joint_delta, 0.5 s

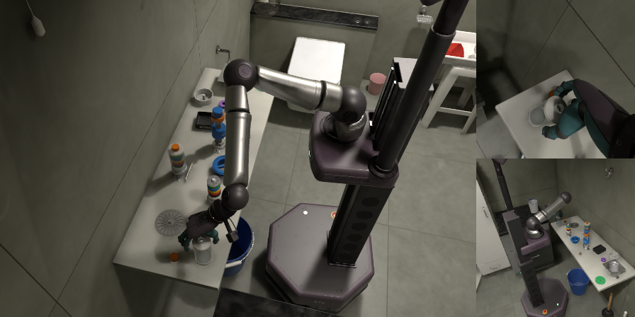R joints -6 72 60 98 63 -57 -80, 475 386 921, 0 0 -100, 95 31 0, 72, tips 15 3 124, 24 90 125, 6 90 125, -10 40 66, -21 39 60. Torso joints 784. Base. Camera 285 961 2070, 8 -63 -77, -99 -12 0

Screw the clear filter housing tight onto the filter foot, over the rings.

R500501499500498500501489t500506500i500495500m500495500r500500499l500499500 B500500500
